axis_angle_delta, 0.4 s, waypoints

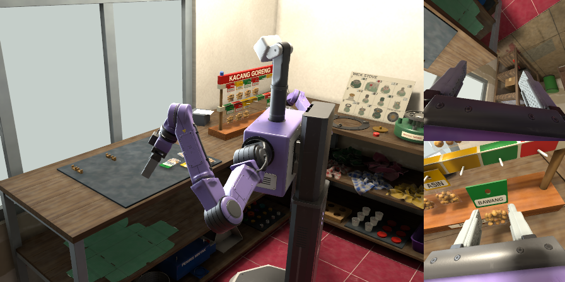R 288 -812 892, 78 -34 -52, -40 -92 1, 47. L 355 444 1032, 47 17 -87, -34 94 0, 94. Base. Camera -321 1494 1621, 37 -85 -37, -92 -40 1

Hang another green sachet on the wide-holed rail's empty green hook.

right position: 3.0 -4.4 -0.7; rotation: -0.34 -0.91 0.24 6.3; gripper: 4.4
left position: 0.0 0.0 0.0; rotation: 0.45 0.64 0.62 0.1
base: 0.0 0.0 0.0
